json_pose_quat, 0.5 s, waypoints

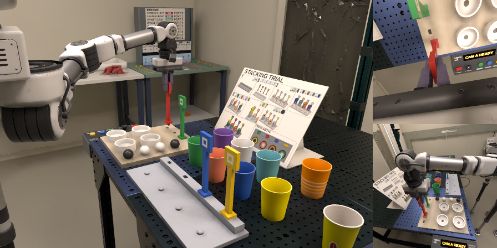R 750 415 201, 0 1 -100, -100 0 0, 9. Base. Camera 214 -676 492, 47 81 -35, 87 -49 1
{"arm": {"position": [0.750, 0.415, 0.201], "rotation": [0.003, -0.709, 0.705, 0.003], "gripper": 0.009}, "base": [0.000, 0.000, 0.000]}

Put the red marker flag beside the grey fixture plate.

{"arm": {"position": [0.680, 0.237, 0.236], "rotation": [-0.003, -0.709, 0.706, 0.001], "gripper": 0.000}}
